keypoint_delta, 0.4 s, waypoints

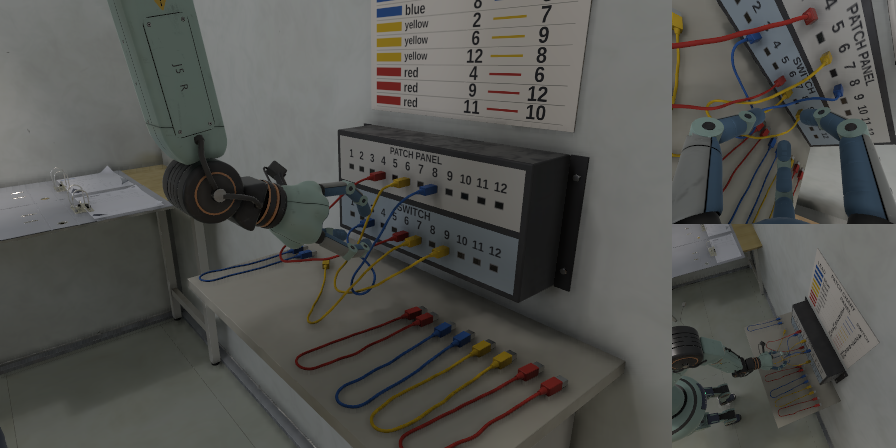R 21 254 686, 72 43 55, 70 -44 -57, 44, tips 0 -33 146, 25 15 147, -24 14 147. Base. Camera 414, -1 34 94, 100 3 0

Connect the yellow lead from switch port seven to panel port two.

R477490484504498497498502502t500503501i500500500m499500500 B500500500
